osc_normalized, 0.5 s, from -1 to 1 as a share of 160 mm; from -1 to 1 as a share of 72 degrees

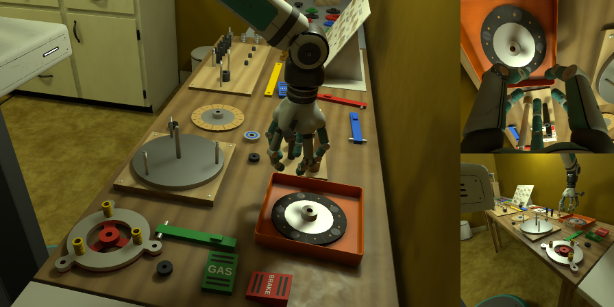R 738 115 108, 1 0 -100, -52 85 0, 54, tips 0 -35 146, 33 -11 147, 21 29 147, -20 28 147, -33 -11 146. Camera 787 -616 613, -21 80 -56, 96 27 2

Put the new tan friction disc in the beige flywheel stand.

[-0.485, 0.565, 0.007, 0.000, 0.000, 0.000, 0.31, 0.000, 0.000, 0.000, 0.000, 0.000, 0.000, 0.000, 0.000, 0.000, 0.000, 0.000, 0.000, 0.000, 0.000, 0.000]
